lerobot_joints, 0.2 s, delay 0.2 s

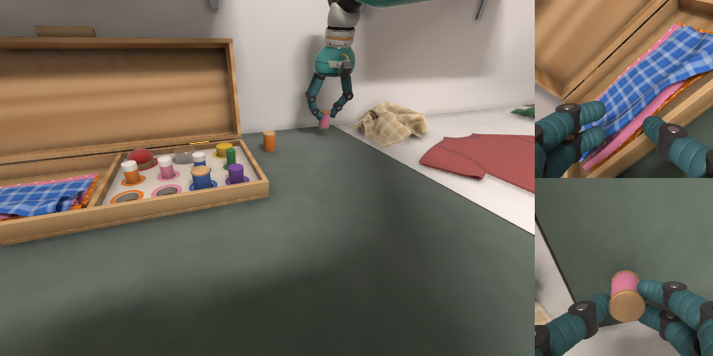R joints 86 61 -56 55 77 -81 -60, 659 -409 62, 14 -5 -99, 30 95 -1, 18, tips 0 -18 145, 12 19 146, -12 17 147. L joints 15 3 8 139 11 -69 39, 485 243 84, 88 -10 -47, -41 -66 -63, 29, tips 0 24 145, 12 -23 147, -12 -23 147. Torso joints 414. Base. Head -24 30. Camera 183 -37 209, 79 -35 -50, -41 -91 0
{"right_j1.pos": 85.6, "right_j2.pos": 60.6, "right_j3.pos": -56.2, "right_j4.pos": 55.4, "right_j5.pos": 76.8, "right_j6.pos": -80.6, "right_j7.pos": -59.5, "right_grip.pos": 15, "right_thumb_x.pos": 0.0, "right_thumb_y.pos": -17.6, "right_thumb_z.pos": 145.3, "right_index_x.pos": 11.5, "right_index_y.pos": 18.8, "right_index_z.pos": 146.2, "right_middle_x.pos": -11.5, "right_middle_y.pos": 17.1, "right_middle_z.pos": 146.7, "left_j1.pos": 14.7, "left_j2.pos": 3.4, "left_j3.pos": 8.3, "left_j4.pos": 139.4, "left_j5.pos": 11.0, "left_j6.pos": -69.4, "left_j7.pos": 39.2, "left_grip.pos": 23, "left_thumb_x.pos": 0.0, "left_thumb_y.pos": 23.7, "left_thumb_z.pos": 145.4, "left_index_x.pos": 11.5, "left_index_y.pos": -22.6, "left_index_z.pos": 146.6, "left_middle_x.pos": -11.5, "left_middle_y.pos": -22.6, "left_middle_z.pos": 146.7, "t1.pos": 414.2, "forward.pos": 0.0, "left.pos": 0.0, "turn_left.pos": 0.0, "pan.pos": -23.9, "tilt.pos": 30.0}

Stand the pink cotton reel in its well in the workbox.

{"right_j1.pos": 82.1, "right_j2.pos": 65.4, "right_j3.pos": -54.6, "right_j4.pos": 73.0, "right_j5.pos": 78.1, "right_j6.pos": -84.3, "right_j7.pos": -45.7, "right_grip.pos": 3, "right_thumb_x.pos": 0.0, "right_thumb_y.pos": -13.7, "right_thumb_z.pos": 144.1, "right_index_x.pos": 11.5, "right_index_y.pos": 15.5, "right_index_z.pos": 145.4, "right_middle_x.pos": -11.5, "right_middle_y.pos": 12.9, "right_middle_z.pos": 145.4, "left_j1.pos": 14.7, "left_j2.pos": 3.4, "left_j3.pos": 8.3, "left_j4.pos": 139.5, "left_j5.pos": 11.0, "left_j6.pos": -69.4, "left_j7.pos": 39.2, "left_grip.pos": 24, "left_thumb_x.pos": 0.0, "left_thumb_y.pos": 23.8, "left_thumb_z.pos": 145.4, "left_index_x.pos": 11.5, "left_index_y.pos": -23.5, "left_index_z.pos": 146.8, "left_middle_x.pos": -11.5, "left_middle_y.pos": -22.9, "left_middle_z.pos": 146.2, "t1.pos": 414.3, "forward.pos": 0.2, "left.pos": -0.1, "turn_left.pos": 0.0, "pan.pos": -23.9, "tilt.pos": 30.0}
